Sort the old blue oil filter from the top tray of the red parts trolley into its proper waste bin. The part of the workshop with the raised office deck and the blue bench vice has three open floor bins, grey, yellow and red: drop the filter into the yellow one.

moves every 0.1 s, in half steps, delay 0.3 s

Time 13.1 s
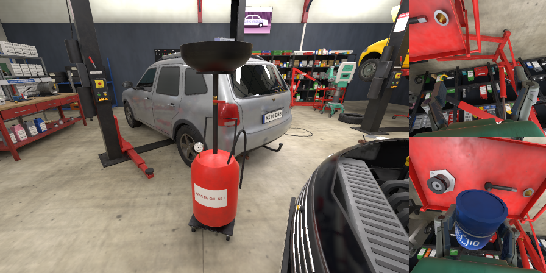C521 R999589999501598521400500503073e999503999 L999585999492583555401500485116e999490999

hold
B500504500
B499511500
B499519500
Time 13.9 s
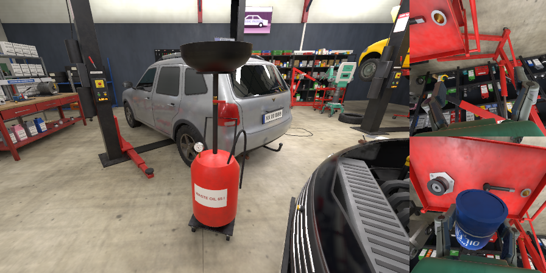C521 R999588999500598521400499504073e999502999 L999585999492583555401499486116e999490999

B497552499
B498557499
B497562500
B497565500
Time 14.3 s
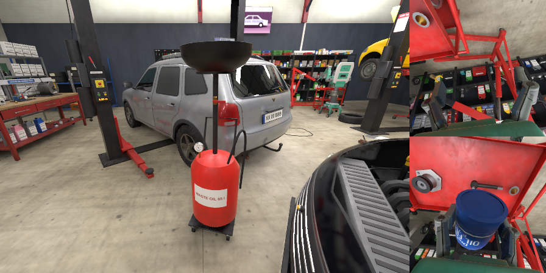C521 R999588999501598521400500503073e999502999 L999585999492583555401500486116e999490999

B497568500
B497570500
B496571500
B496571499
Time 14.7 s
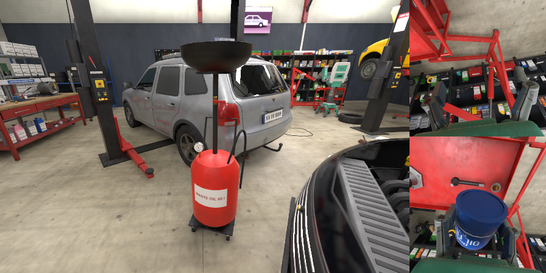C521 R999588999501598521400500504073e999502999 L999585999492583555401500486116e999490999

B497570500
B497568500
B497566500
B497562500
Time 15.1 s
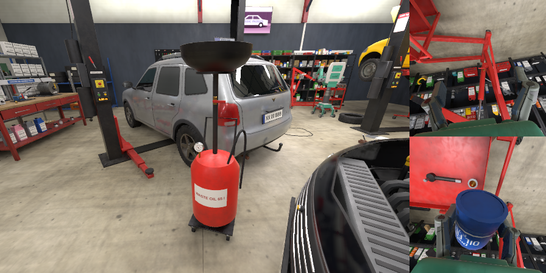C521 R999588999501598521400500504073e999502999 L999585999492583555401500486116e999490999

B497558500
B497553500
B498548499
B498541499
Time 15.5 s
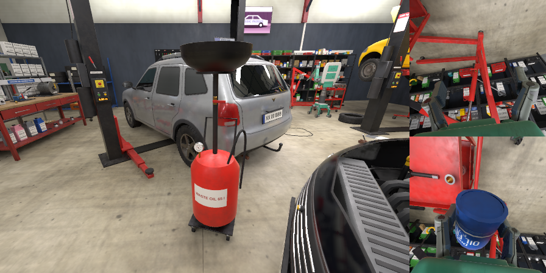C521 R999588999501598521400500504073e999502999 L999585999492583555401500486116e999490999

B498534500
B498527501
B499520500
B500512500
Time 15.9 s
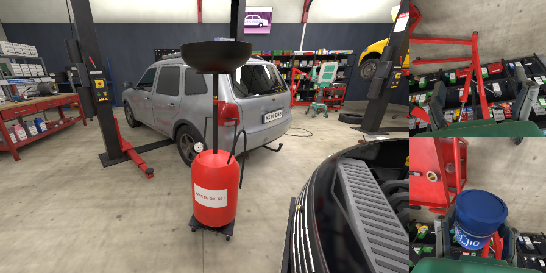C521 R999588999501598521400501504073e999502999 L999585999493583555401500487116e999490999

hold
B502501501
B504503503
B508506506
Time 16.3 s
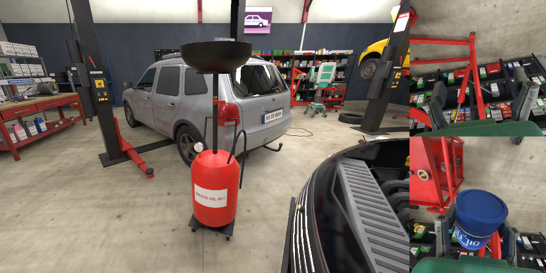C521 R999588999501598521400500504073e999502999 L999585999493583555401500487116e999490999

B511509508
B514511510
B517513512
B520514514
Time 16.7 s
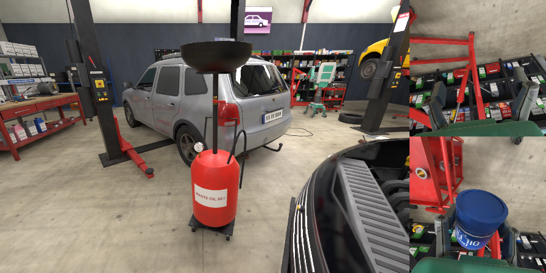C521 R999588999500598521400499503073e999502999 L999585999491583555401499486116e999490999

B523516516
B526518519
B528520521
B531522523
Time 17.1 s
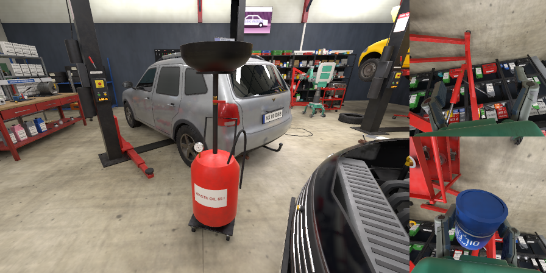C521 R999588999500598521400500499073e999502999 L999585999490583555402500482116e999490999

B533524525
B536527526
B538529528
B541530530
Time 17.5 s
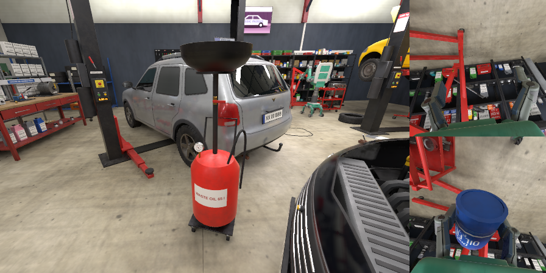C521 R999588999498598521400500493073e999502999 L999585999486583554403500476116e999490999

B543531532
B545534534
B547535535
B549536536
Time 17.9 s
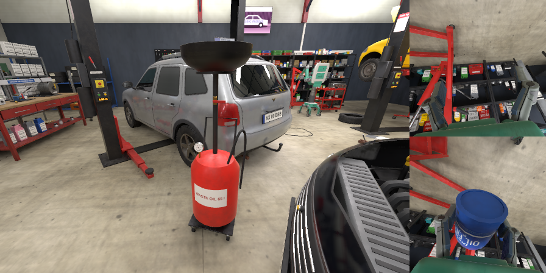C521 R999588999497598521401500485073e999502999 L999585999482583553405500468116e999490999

B551538537
B552540538
B553541540
B555542542
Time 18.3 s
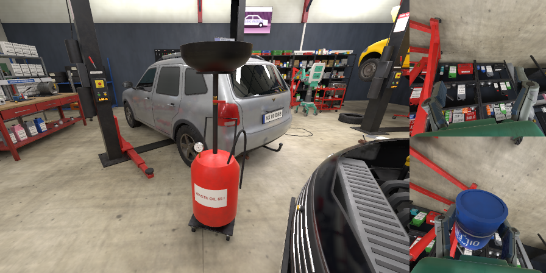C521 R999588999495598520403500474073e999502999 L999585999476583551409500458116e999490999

B556542542
B557543542
B558544543
B559545544
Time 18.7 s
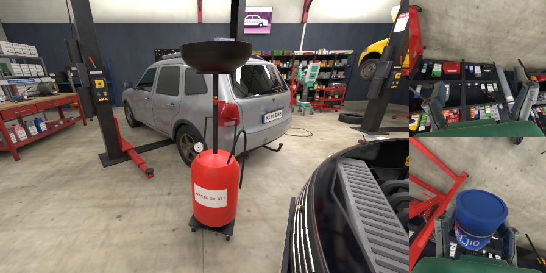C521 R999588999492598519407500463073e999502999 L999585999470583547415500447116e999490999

B560545545
B560546545
B560546545
B560546545
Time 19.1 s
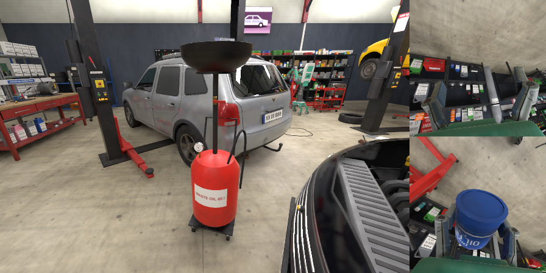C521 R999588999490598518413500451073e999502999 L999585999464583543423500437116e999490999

B560546545
L501496497 B561546545
B560546545
B559545545
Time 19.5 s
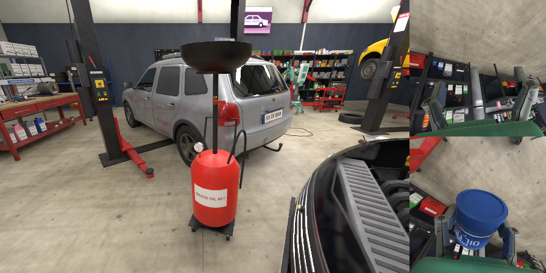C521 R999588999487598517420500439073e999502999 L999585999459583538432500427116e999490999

B559545544
B559544543
B558544543
B556543542
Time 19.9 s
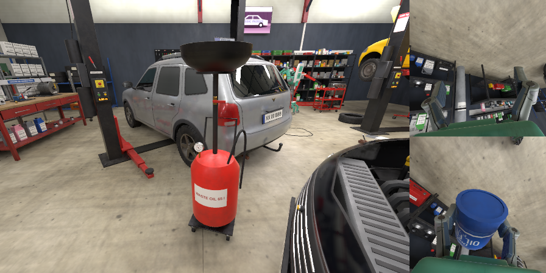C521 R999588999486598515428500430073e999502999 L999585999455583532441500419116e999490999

B555542541
B554541541
B553540540
B551538538
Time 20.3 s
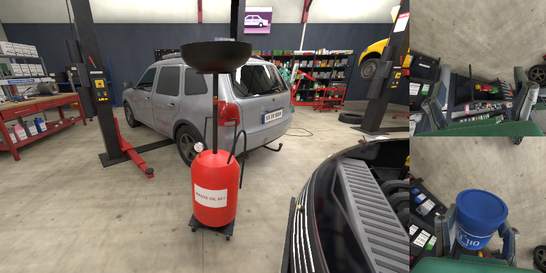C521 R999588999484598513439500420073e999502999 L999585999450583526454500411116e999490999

B550537536
B548536535
B546535534
B544533533
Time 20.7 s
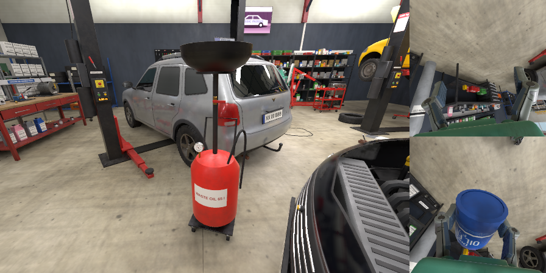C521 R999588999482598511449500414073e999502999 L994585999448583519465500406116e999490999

B541531531
B539529529
B537527528
B535525526
